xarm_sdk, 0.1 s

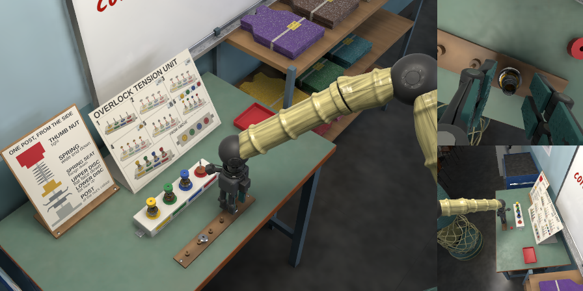R 745 9 62, 1 0 -100, 35 -94 0, 42. Camera 32 509 1291, 56 -36 -75, -55 -84 -1
arm.set_servo_cartesian([744.7, 8.6, 62.0, -179.9, -0.5, 20.7])
arm.set_gripper_position(320)

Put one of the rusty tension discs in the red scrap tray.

arm.set_servo_cartesian([752.5, 9.4, 97.8, -179.9, -0.5, 19.9])
